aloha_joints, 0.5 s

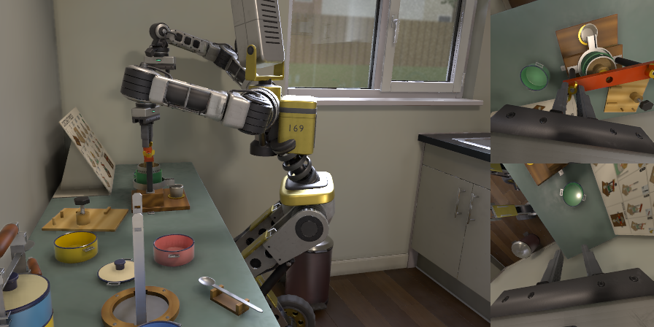R joints 128 39 -103 82 -63 105 -54, 459 -220 343, 0 0 -100, 99 13 0, 36. L joints 105 19 -95 95 -76 89 -109, 420 31 183, 0 1 -100, 6 100 1, 17. Torso joints 240. Base. Camera -84 1312 465, 13 -96 -25, -99 -14 3
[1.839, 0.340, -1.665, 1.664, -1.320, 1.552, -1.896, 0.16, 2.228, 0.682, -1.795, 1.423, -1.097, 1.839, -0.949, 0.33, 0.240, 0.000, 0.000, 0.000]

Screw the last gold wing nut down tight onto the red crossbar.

[1.792, 0.347, -1.610, 1.668, -1.360, 1.588, -2.741, 0.08, 2.228, 0.681, -1.795, 1.421, -1.096, 1.840, -0.950, 0.33, 0.239, 0.000, 0.000, 0.000]
